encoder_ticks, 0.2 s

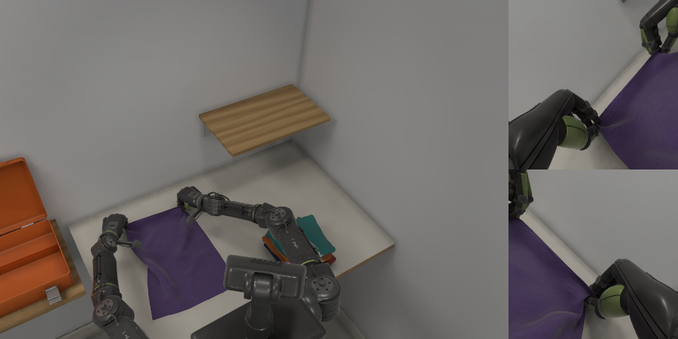R joints 80 19 -107 45 43 -10 58, 767 -145 25, 42 11 -90, 86 26 43, 0, tips 16 39 125, 21 51 126, 4 46 125, -13 47 122, -28 49 110. L joints 70 11 -71 29 109 -20 -46, 771 91 30, 40 -24 -89, -76 45 -46, 0, tips 14 -46 121, 22 -57 125, 4 -55 123, -13 -53 122, -28 -55 109. Torso joints 366. Base. Camera -383 329 1429, 59 -41 -70, -54 -84 5
2955,2270,830,2558,2542,1929,2702,0,16,39,125,21,51,126,4,46,125,-13,47,122,-28,49,110,2839,2172,1242,2372,3284,1822,1527,0,14,-46,121,22,-57,125,4,-55,123,-13,-53,122,-28,-55,109,366,0,0,2048

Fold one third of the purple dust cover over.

2955,2272,832,2561,2539,1927,2703,0,18,61,115,20,37,121,5,41,122,-13,47,122,-27,50,109,2839,2173,1241,2374,3283,1823,1529,0,17,-56,116,20,-48,122,4,-54,123,-13,-53,122,-28,-55,109,366,0,0,2048
